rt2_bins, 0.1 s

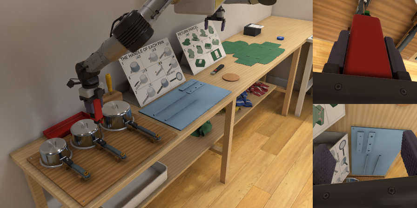R 29 -464 288, 1 14 -99, -100 6 0, 94. L 317 515 220, 0 0 -100, -20 -98 0, 42. Base. Camera -350 1415 865, 34 -79 -51, -93 -37 -4

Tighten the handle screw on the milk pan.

0 128 128 128 128 128 128 0 131 134 132 128 128 127 168 128 128 128
